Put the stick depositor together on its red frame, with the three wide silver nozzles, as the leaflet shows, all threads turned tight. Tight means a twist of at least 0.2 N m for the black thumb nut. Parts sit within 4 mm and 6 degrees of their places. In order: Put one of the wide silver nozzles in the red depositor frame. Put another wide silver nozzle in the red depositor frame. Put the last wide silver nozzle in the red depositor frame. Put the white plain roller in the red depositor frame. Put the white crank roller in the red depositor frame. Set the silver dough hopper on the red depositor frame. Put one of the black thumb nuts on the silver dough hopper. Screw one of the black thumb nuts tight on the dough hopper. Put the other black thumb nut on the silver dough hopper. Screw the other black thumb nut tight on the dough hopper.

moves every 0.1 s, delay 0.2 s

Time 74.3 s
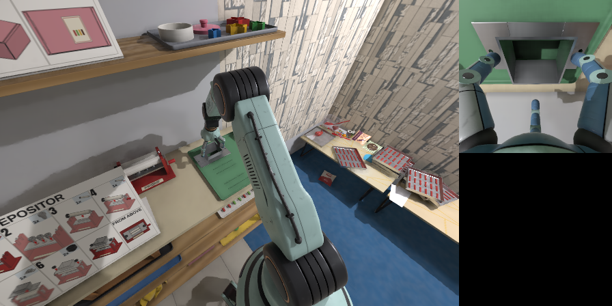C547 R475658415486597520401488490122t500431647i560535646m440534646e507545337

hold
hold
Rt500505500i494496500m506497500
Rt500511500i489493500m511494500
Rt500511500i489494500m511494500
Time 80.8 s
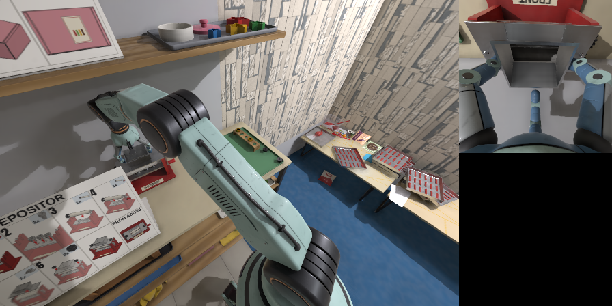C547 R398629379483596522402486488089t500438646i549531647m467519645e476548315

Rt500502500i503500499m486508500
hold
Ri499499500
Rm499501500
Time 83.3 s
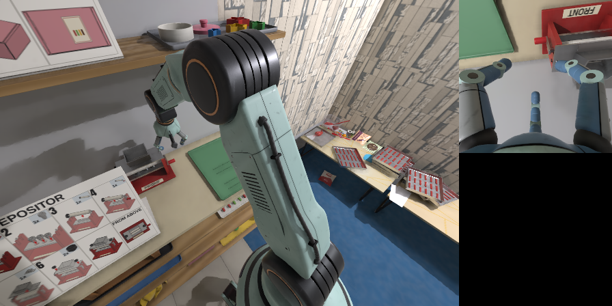C547 R440622387477593530403476500074t500450647i537521647m464521647e502524308

R560517516499507497500t500512500i495497500m505497500
R560518516499507497500t500512500i495497500m505497500
R560518516498507497500t500506500i498499499m502499499
R559518517497506498500t500503499i491495498m509495498
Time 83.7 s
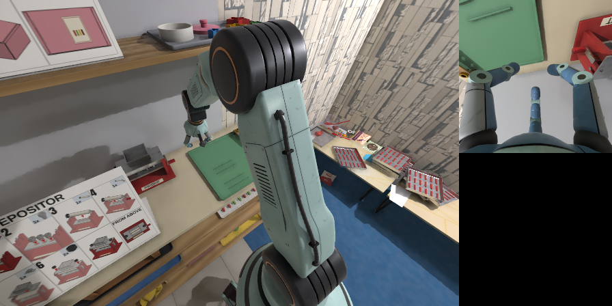C547 R463627393482594529403478509050t500462647i527516647m474515647e510522311

R559518517496506498500t500504500i498499500m501499500
R559518518495506497500t500505499i495497498m505497498
R560518518494507497500t500511497i489494495m511494495
R560518518492507497500t500501500i499499500m501500500
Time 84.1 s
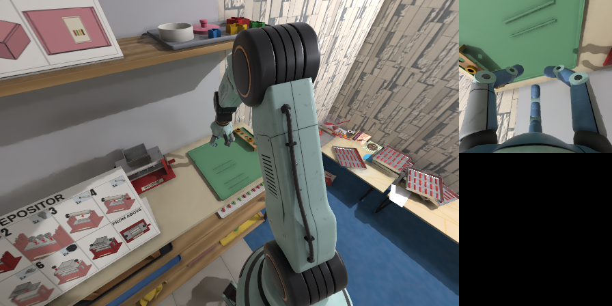C547 R490636401487596526404482519037t500469646i521512646m479512646e518523317

R560518519492506497500t500499501i504503502m495503502
R559518519492506497500
R559518519492506497500
R559517519492506497500
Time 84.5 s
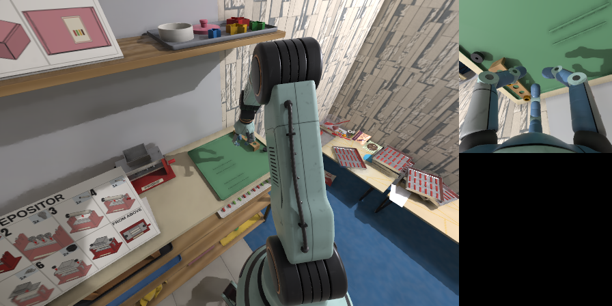C547 R520645410493599515406489531032t500474646i520512646m480512646e526530329

R555516517493506497500i501500500
R550516515494506497500
R533516511496504498500
R517516506498502498500
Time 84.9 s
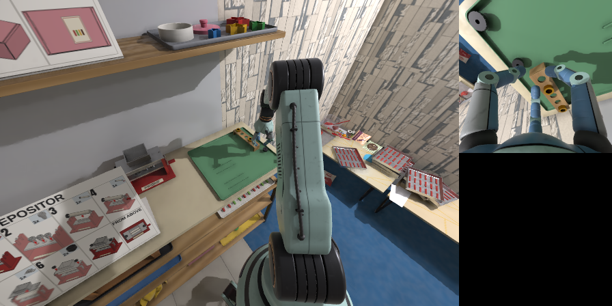C547 R543651416497600504408496539037t500473646i523514646m477514646e536541341

R506510502
hold
hold
R500509498
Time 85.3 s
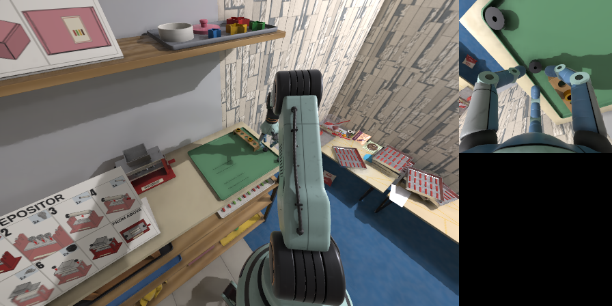C547 R553658419500600500410500543038t500473646i523513646m477514646e541549346

R501517496
R500519497
R500515499
R500509500
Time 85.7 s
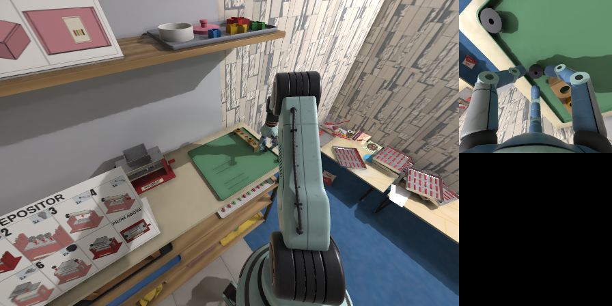C547 R553662418500600500410500543038t500473646i523513646m477514646e541550347

hold
hold
hold
Rt500504500i496498500m504498500
hold
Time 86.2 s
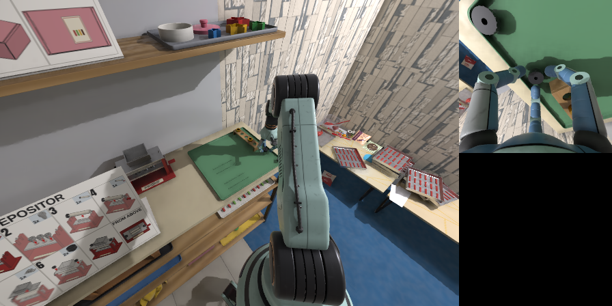C547 R553665418500600500410500543038t500473646i523513646m477514646e541552348

Rt500504500i496498500m504497500
Rt500504500i496498500m504497500
Rt500504500i496498500m504497500
Rt500504500i496498500m504498500
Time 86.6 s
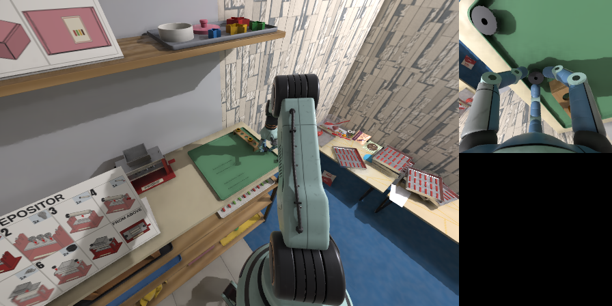C547 R553665418500600500410500543029t500477646i519511646m480511646e541552348

Rt500504500i496497500m504498500
Rt500502499i497498498m503498498
Rt500506497i491494495m510495495
Rt500511494i485491491m515491491
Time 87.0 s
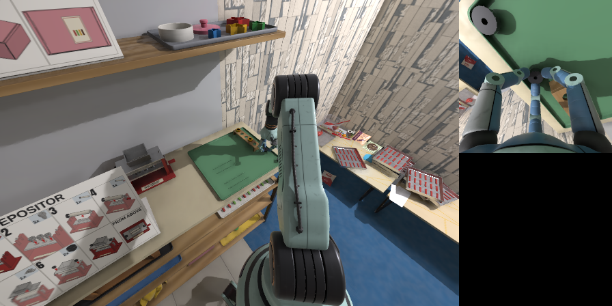C547 R553665418500600500410500543023t500480647i517510647m483510647e541552348

Rt500512494i484491491m516491491
hold
R500494500
R499483499i485491492
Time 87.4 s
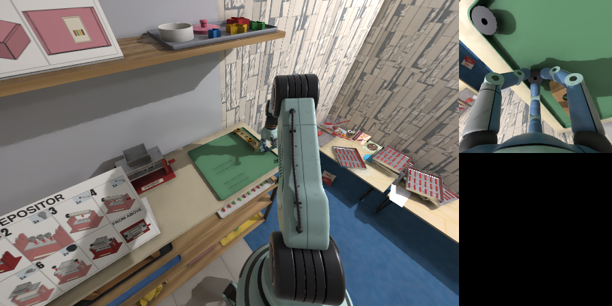C547 R553665418500600500410500543021t500481646i516509646m484509646e541552348

R489475496503497501500
R470472492506493501500
R454474488509490501500
R444478485511488502500
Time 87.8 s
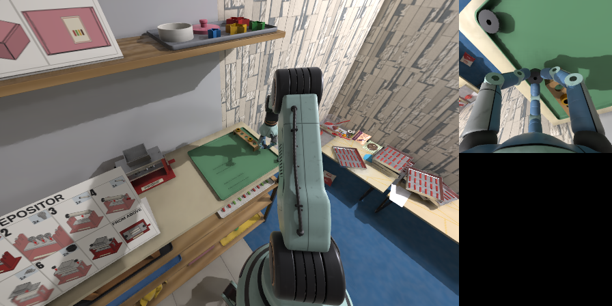C547 R551659417499600502409499542021t500482646i516509646m484509646e540547345

R441481484512487501500
R440481484512486500500
R440482485511486501500
R439483486510487501500
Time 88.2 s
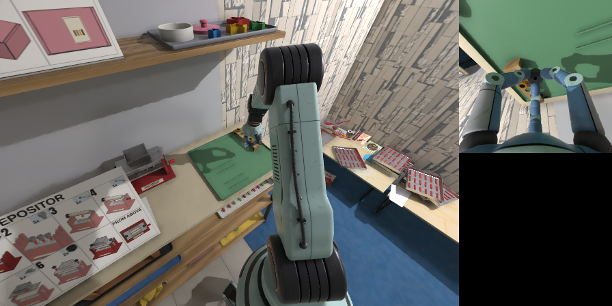C547 R528649412497598518403492524021t500482646i516509646m484509646e529533333

R439484489507487500500
R438485491504487500500
R438486493502487500500
R437487492499486499500
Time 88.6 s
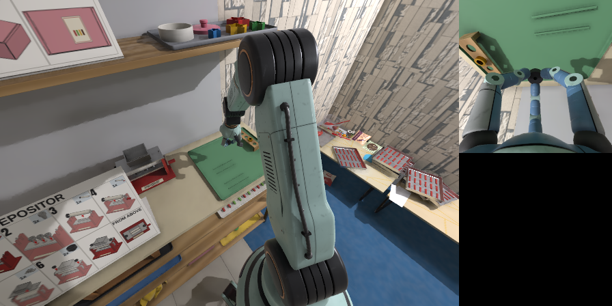C547 R497640406491595531400490500021t500482646i516509646m484509646e520526322

R437488489497486497500
R438489486495486495500
R439489484493486494500
R439489482492486494500
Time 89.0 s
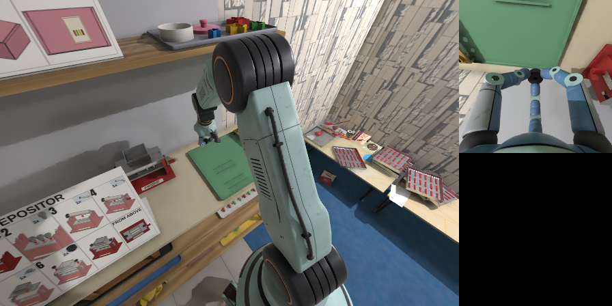C547 R469634401489595527402494480021t500482646i515509646m484509646e510527319

R438489482491486494500
R438489482490486494500
R440490482491486495500
R443490483491486496500
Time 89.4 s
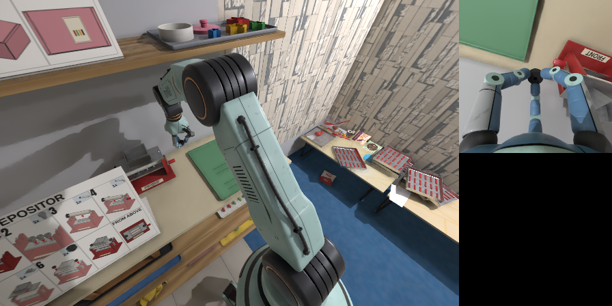C547 R442630393494599513408500460021t500482646i515509646m484509646e497534320

R456495487493489497500
R473505492496494498500
R488508497498497500500
R496504499
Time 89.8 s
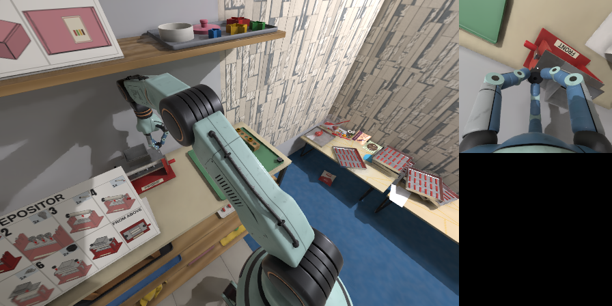C547 R421627386500600502417501445021t500482646i515509646m484509646e483549324

hold
R500500500
hold
R501503501
R502507502500500499500
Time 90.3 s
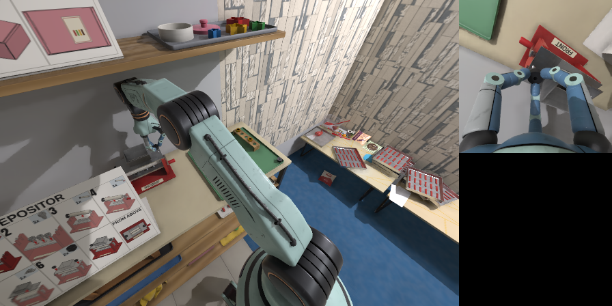C547 R419629385500600501418500443021t500482646i515509646m484509646e480553325

R502508502
R501507502
R501506501i486491492m516493492
R500506500
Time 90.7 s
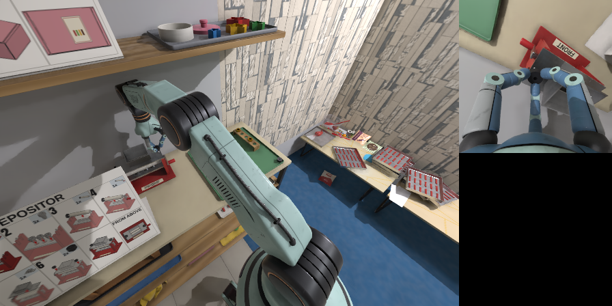C547 R419631386500600500418501443021t500482646i515509646m484509646e480554325

R500504500
R500502500
hold
hold
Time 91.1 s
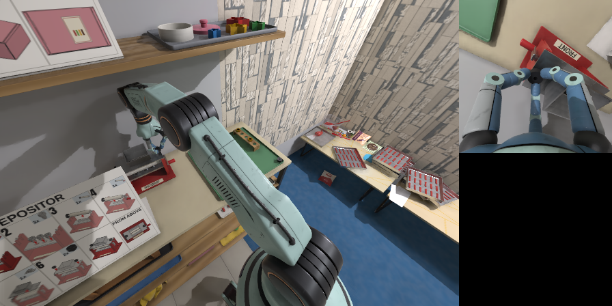C547 R419633386501600500418501443021t500482646i516509646m484509646e480555325

Rt500506498i492495497m508496497
Rt500499500i499500500m501500500
Rt500498500i502501500m498501500
Rt500496500i503502500m497502500
hold
Rt500498500
Rt500499500i502501500m498501500
